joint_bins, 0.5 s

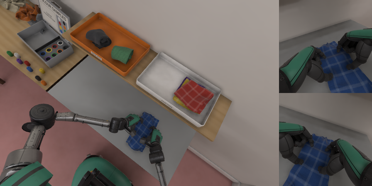R joints 39 33 -50 105 26 -58 62, 530 -31 25, 1 41 -91, 100 0 1, 38, tips 15 10 124, 15 83 125, 6 43 74, -10 40 66, -22 39 59. L joints 68 45 -85 106 33 -45 85, 527 40 26, 0 -43 -90, -100 1 0, 38, tips 15 -10 124, 15 -83 126, 6 -44 74, -10 -40 66, -21 -39 60. Torso joints 223. Base. Camera 321 16 978, 38 15 -91, 58 -81 11

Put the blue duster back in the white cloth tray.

125 127 127 124 125 133 128 102 128 128 128 128 128 128 128 128 128 128 128 128 128 128 128 124 125 128 124 123 131 129 101 128 128 128 128 128 128 128 128 128 128 128 128 128 128 128 128 128 128 128
